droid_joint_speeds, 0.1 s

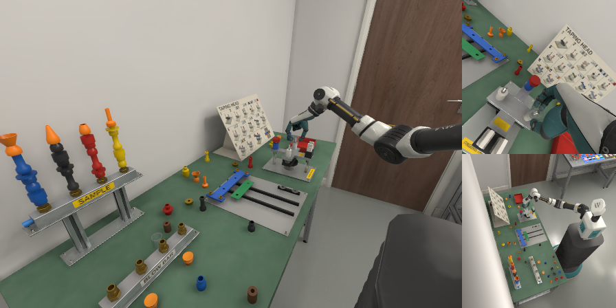R joints 39 44 74 53 -82 -22, 550 -512 140, -1 1 -100, 98 22 -1, 25, tips 15 28 124, 24 68 125, 6 67 125, -10 43 56, -22 42 51. Torso joints 378. Base. Camera 200 367 510, 58 -68 -44, -76 -64 -1

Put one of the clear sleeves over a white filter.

[-0.07, -0.02, -0.03, -0.01, 0.08, -0.03, 0.90, 0.000, 0.000, 0.000, 0.000, 0.000, 0.000, 0.000, 0.000, 0.000, 0.000, 0.000, 0.000, 0.000, 0.000, 0.000, 0.000, 0.000, 0.000, 0.00]
